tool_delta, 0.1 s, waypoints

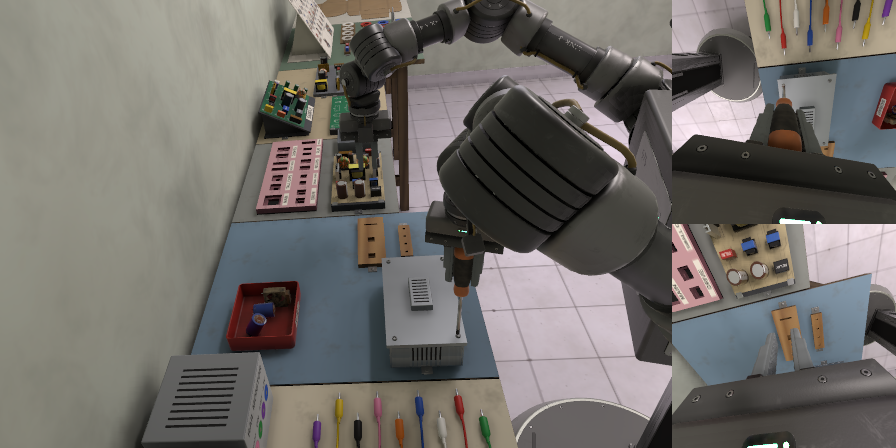R 14 611 1013, -1 100 0, 100 1 -4, 20. L 144 565 577, -1 100 0, -94 0 35, 29. Camera 782, -6 61 79, 100 10 0

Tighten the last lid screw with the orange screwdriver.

R500500500500500500500 L500500505500500509472
